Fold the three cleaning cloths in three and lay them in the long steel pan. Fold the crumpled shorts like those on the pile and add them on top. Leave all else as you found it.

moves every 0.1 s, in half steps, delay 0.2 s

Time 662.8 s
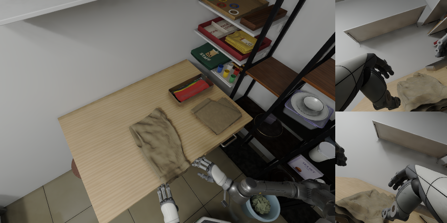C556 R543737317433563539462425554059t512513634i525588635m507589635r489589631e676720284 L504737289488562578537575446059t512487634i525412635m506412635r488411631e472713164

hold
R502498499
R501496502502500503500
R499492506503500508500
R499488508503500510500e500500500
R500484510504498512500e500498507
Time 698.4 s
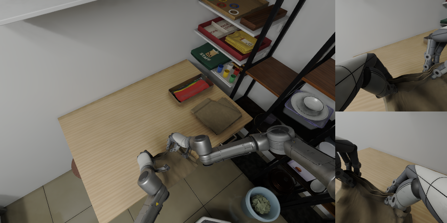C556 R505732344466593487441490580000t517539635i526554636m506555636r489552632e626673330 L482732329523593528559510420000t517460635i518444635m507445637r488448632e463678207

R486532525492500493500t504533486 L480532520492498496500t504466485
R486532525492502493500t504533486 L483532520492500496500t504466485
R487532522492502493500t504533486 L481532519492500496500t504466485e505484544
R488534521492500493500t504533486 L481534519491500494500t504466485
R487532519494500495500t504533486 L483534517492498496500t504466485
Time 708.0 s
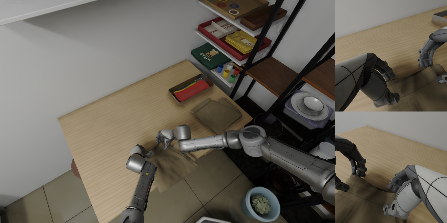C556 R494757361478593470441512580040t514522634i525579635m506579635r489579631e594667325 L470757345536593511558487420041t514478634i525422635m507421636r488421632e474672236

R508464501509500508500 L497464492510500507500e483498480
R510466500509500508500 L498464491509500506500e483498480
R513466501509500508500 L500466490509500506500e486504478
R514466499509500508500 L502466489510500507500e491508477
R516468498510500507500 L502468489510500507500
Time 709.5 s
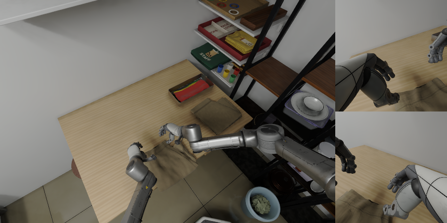C556 R499739363466593487442490581040t514522634i525579635m506579635r489579631e614670330 L467739342523593528559509420041t514478634i525422635m507421636r488421632e466674220

R514488489505500504500t499494500i500507500m500507500r500507500 L511488484505500504500t499506500i500494500m500494500r500494500
R527480480508500504500t498491500i500510500m500510500r500510500 L520480473509500506500t499509500i500491500m500491500r500491500
R539470469510500507500t498489500i500511500m500511500r500511500e553514498 L530472460512500509500t498511500i500489500m500490500r500490500
R549466459513498511500t498490500i500509500m500509500r500509500 L538464450513500511500t498510500i500490501m500490500r500490500
R557462456517498513500t499494500 L544462445517502513500i500493500
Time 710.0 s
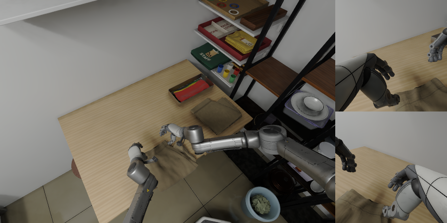C556 R501737362465593490442487580053t513517634i525586635m506585635r489586631e619672329 L469737339521593531559513420051t513483634i525416635m507415636r488415632e466677216

R560462453518500511500 L546462441518500514500e513532433
R560464451519500513500 L548466440518500514500
R559468449518500514500 L548470440518500514500
R561476448519500513500e571532455 L547474438519500516500
R561478448519500513500e569530452 L548476437519500516500
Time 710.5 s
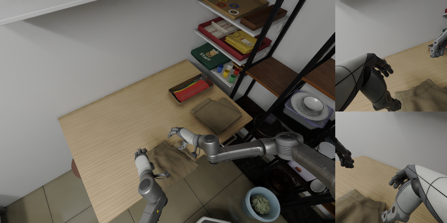C556 R515727351456590504444469577071t512508634i525594635m507594635r489595631e639679324 L479727326510589544556531423071t512492634i525405635m507405636r488405632e468685198

R561480448521500515500e569530445 L551480438519500516500
R561482445521500515500e568532437 L551482438519500516500
R563484444522500513500e566530431 L553484436522500516500
R563486444523502515500e565528427 L554486438522500516500
R562488442522502516500e563522424 L555488437522500516500e557524433
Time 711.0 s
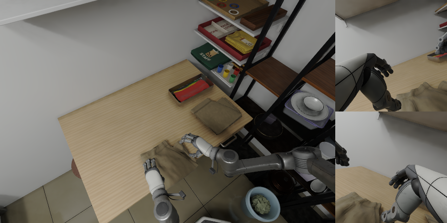C556 R530721339445582519449449569071t512507634i525594635m507594635r489595631e658687310 L491721311498582558551551430072t511493634i525405635m507405636r488405632e478694180

R561490441522500516500e561516425 L554490438520498517500e553518436
R559492445523500515500e556508434 L552494442520498517500e547512443
R550498450521500515500e548500450 L546496448519500516500
R540500460516500511500e533496468 L536498458517500513500
R529502471510500507500e524494482 L526500471512500509500
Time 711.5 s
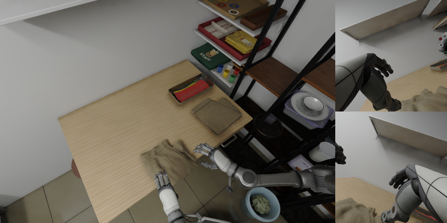C556 R546717325436568536458430557071t512507634i525594635m507594635r489595631e675692292 L503717296485568572542570442072t511493634i525405635m507405636r488405632e492700163

R514500485505500504500 L514502485
R504500495
hold
hold
hold
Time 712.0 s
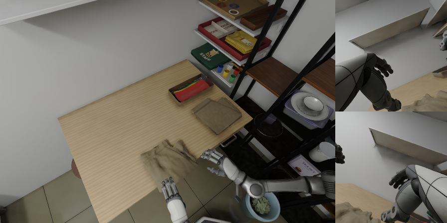C556 R552717319432561542462423551071t512507634i525594635m507594635r489595631e681691287 L509717290480561577537577449072t511493634i525405635m507405636r488405632e495700158

hold
R500500500 L499500498
hold
hold
hold
hold
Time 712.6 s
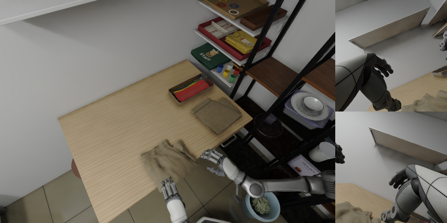C556 R552717319432561541462423552071t512507634i525594635m507594635r489595631e680691287 L508717290481561577537577448072t511493634i525405635m507405636r488405632e495700158

R500504497 L500504497
R500516497e498518501 L500516497e500518500
R500532500e498536501 L502532499e500536500
R500546500e498546501 L502546499e501546502
R502552499e497546500 L500552500e501544502
R500548497e497544500 L500548497e500544500
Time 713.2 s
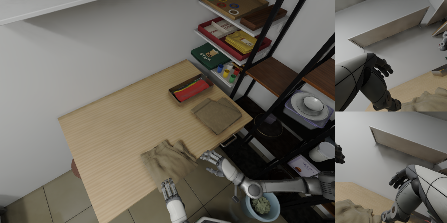C556 R552721319432561541462423552071t512507634i525594635m507594635r489595631e680694287 L508721290481561577537577448072t511493634i525405635m507405636r488405632e495704158

R500544497e498544501 L500544497e500544500
R500542497e498544501 L500542497e500544500
R502540499e500544500 L502540499e498544501
R502540499e500544500 L502540499e498544501
R502538499e500544500 L500538497e500544500
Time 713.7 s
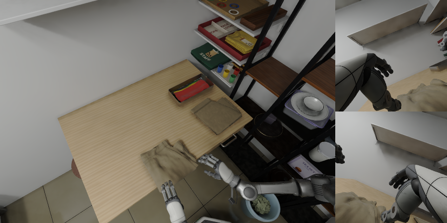C556 R551735319432561541462423552071t512507634i525594635m507594635r489595631e680706287 L508735290481561577537577448072t511493634i525405635m507405636r488405632e495715158

R500530497e501542502 L499530498e499542498
Re501526502 Le500526500
hold
hold
hold
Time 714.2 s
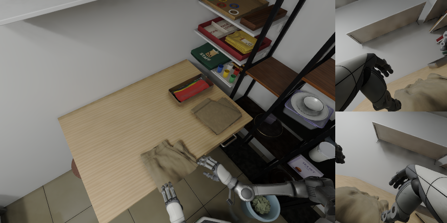C556 R551742319432561541462423552071t512507634i525594635m507594635r489595631e680716287 L508742290481561577537577448072t511493634i525405635m507405636r488405632e495726158

hold
R501506494504504499500 L502506496501498502500
R500510490507508500500 L504512492502498506500
R498518484509510498500 L504518489503496508500
R499522481509512498500 L503522488504494509500
R499526481512514499500 L503526488503494510500
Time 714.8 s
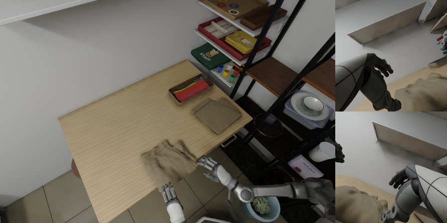C556 R552743319433560544463422551071t512507634i525594635m507594635r489595631e679717285 L509743290480560577537578449072t511493634i525405635m507405636r488405632e496726157

R497528482513514501500 L502528489504494512500
R495528486512512499500 L501530492503494510500
R496528491510510500500 L504530495504494509500
R498530494508508501500 L503528498503496508500
R500530497507504502500 L500528500503498508500
